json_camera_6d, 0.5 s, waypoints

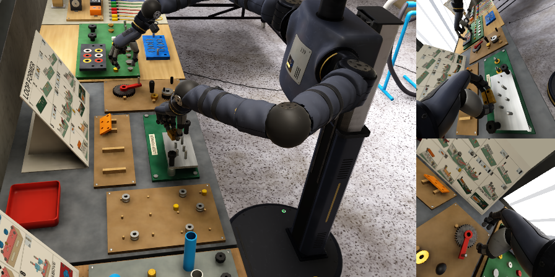R -307 -277 1617, -8 80 60, -93 16 -34, 42, tips 15 18 124, 24 75 125, 6 75 125, -10 40 66, -21 39 60. L -102 -21 1307, -8 80 60, 48 56 -68, 31, tips 14 -22 124, 24 -68 126, 6 -69 125, -10 -42 56, -22 -42 51. Base. Camera 890, 8 -79 -60
{"right": {"position": [-0.307, -0.277, 1.617], "rotation": [0.368, 0.583, -0.724, -0.926, 0.163, -0.340], "gripper": 0.042, "thumb": [0.015, 0.018, 0.124], "index": [0.024, 0.075, 0.125], "middle": [0.006, 0.075, 0.125], "ring": [-0.010, 0.040, 0.066], "little": [-0.021, 0.039, 0.060]}, "left": {"position": [-0.102, -0.021, 1.307], "rotation": [0.876, -0.233, 0.421, 0.475, 0.560, -0.679], "gripper": 0.031, "thumb": [0.014, -0.022, 0.124], "index": [0.024, -0.068, 0.126], "middle": [0.006, -0.069, 0.125], "ring": [-0.010, -0.042, 0.056], "little": [-0.022, -0.042, 0.051]}, "base": [0.000, 0.000, 0.000]}

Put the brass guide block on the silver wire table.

{"right": {"position": [-0.307, -0.277, 1.617], "rotation": [0.359, 0.581, -0.730, -0.930, 0.155, -0.334], "gripper": 0.040, "thumb": [0.015, 0.018, 0.124], "index": [0.024, 0.075, 0.125], "middle": [0.006, 0.076, 0.125], "ring": [-0.010, 0.041, 0.065], "little": [-0.021, 0.039, 0.059]}, "left": {"position": [-0.099, -0.040, 1.385], "rotation": [0.976, -0.065, 0.209, 0.206, 0.598, -0.775], "gripper": 0.017, "thumb": [0.016, -0.037, 0.121], "index": [0.023, -0.060, 0.124], "middle": [0.006, -0.062, 0.123], "ring": [-0.010, -0.042, 0.056], "little": [-0.022, -0.042, 0.051]}, "base": [0.000, 0.000, 0.001]}
